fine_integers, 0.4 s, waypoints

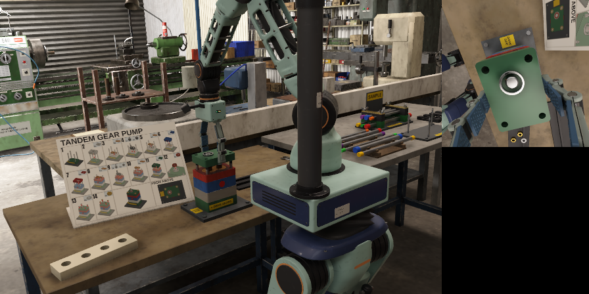R 434 55 191, 1 -1 -100, 100 -1 1, 85. Base. Camera -723 800 608, 80 -54 -27, -57 -82 -5
43428,5529,19140,22204,22085,-40,8543,0,0,0

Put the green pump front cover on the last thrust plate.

43405,5544,18360,22192,22172,-48,7515,-26,-43,0
